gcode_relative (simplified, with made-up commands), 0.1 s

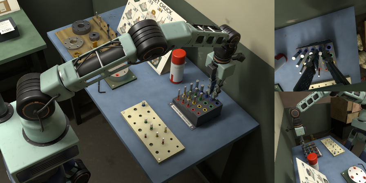R 681 -89 91, 1 1 -100, 0 -100 -1, 11. Base. Camera -52 -704 1080, 35 58 -74, 85 -52 -1

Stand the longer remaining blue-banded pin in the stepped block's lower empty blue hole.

G91 G1 X0.1 Y0.5 Z-2.2 A0.0 B0.0 C0.0 S0.0
